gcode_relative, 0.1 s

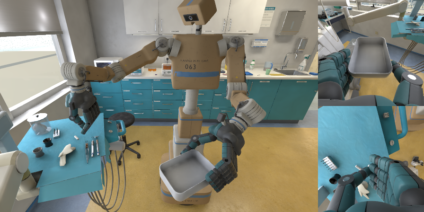R 514 -617 71, 0 -4 -100, -1 100 -4, 0, tips 0 -12 181, 43 5 184, 14 5 184, -14 5 184, -43 5 184. L 756 -107 79, 44 -72 -53, -86 -51 -2, 114, tips 0 69 181, 43 -71 184, 14 -71 184, -14 -71 184, -43 -71 184. Camera 1129 -235 490, -89 -3 -45, -3 100 0

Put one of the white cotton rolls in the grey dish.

T1 G91 G1 X2.0 Y3.0 Z2.8
T2 G91 G1 X0.0 Y0.1 Z0.0 A0.0 B0.0 C0.0 S99.2
